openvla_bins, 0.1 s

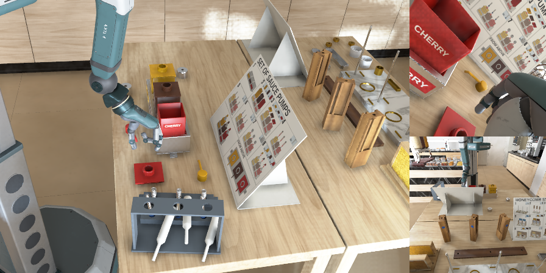R -177 30 1251, -7 87 48, 100 8 1, 33, tips 15 14 124, 15 80 125, 7 43 74. Base. Camera 1723, 7 -77 -64

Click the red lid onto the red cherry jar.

130 137 128 126 127 128 88 128 128 128 128 128 128 128 128 128 128 128 128
